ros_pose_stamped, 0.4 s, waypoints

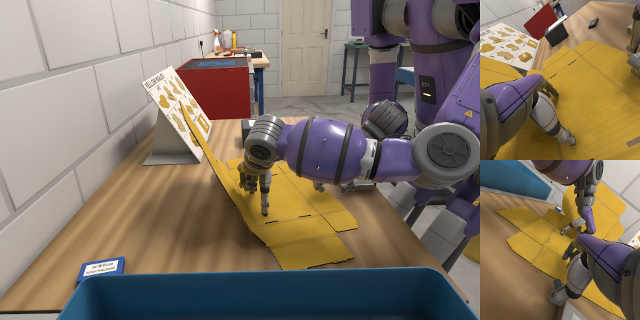R 314 64 818, 19 1 -98, 98 5 19, 29, tips 16 16 107, 16 77 108, 6 44 74, -10 40 66. L 496 41 815, 1 0 -100, -6 100 -1, 62, tips 15 6 124, 15 -98 125, 6 -44 74, -10 -40 66. Base. Camera 650 695 1210, -16 -90 -39, -98 19 -4
right_pose: {position: {x: 0.3143, y: 0.0644, z: 0.8176}, orientation: {x: 0.687, y: 0.721, z: 0.067, w: 0.066}}
right_gripper: {position: 0.0295}
right_thumb: {thumb_x: 0.0158, thumb_y: 0.0161, thumb_z: 0.1068}
right_index: {index_x: 0.0162, index_y: 0.0775, index_z: 0.1075}
right_middle: {middle_x: 0.0060, middle_y: 0.0438, middle_z: 0.0744}
right_ring: {ring_x: -0.0098, ring_y: 0.0401, ring_z: 0.0660}
left_pose: {position: {x: 0.4956, y: 0.0412, z: 0.8151}, orientation: {x: -0.031, y: 1.000, z: -0.002, w: 0.006}}
left_gripper: {position: 0.0621}
left_thumb: {thumb_x: 0.0150, thumb_y: 0.0060, thumb_z: 0.1241}
left_index: {index_x: 0.0151, index_y: -0.0983, index_z: 0.1254}
left_middle: {middle_x: 0.0058, middle_y: -0.0439, middle_z: 0.0743}
left_ring: {ring_x: -0.0100, ring_y: -0.0402, ring_z: 0.0663}
base: {forward: 0.0000, left: 0.0000, turn_left: 0.000}

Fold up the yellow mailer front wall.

right_pose: {position: {x: 0.3156, y: 0.0651, z: 0.8122}, orientation: {x: 0.687, y: 0.721, z: 0.068, w: 0.065}}
right_gripper: {position: 0.0298}
right_thumb: {thumb_x: 0.0166, thumb_y: 0.0159, thumb_z: 0.1066}
right_middle: {middle_x: 0.0067, middle_y: 0.0437, middle_z: 0.0741}
right_ring: {ring_x: -0.0098, ring_y: 0.0401, ring_z: 0.0654}
left_pose: {position: {x: 0.4923, y: 0.0418, z: 0.8001}, orientation: {x: -0.030, y: 1.000, z: -0.002, w: 0.000}}
left_gripper: {position: 0.0474}
left_thumb: {thumb_x: 0.0160, thumb_y: -0.0020, thumb_z: 0.1259}
left_index: {index_x: 0.0164, index_y: -0.1012, index_z: 0.1249}
left_middle: {middle_x: 0.0058, middle_y: -0.0440, middle_z: 0.0743}
left_ring: {ring_x: -0.0103, ring_y: -0.0402, ring_z: 0.0665}
